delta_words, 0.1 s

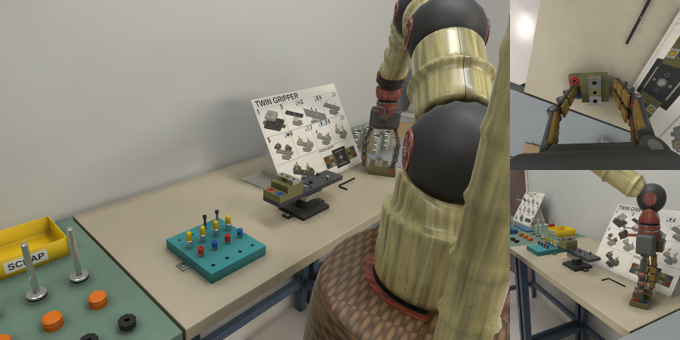R 421 463 1216, 0 100 1, -94 0 34, 76. Camera 504, 0 38 93, 100 -1 0

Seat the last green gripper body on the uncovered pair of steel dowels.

R left 1 tipaway 0 close 40
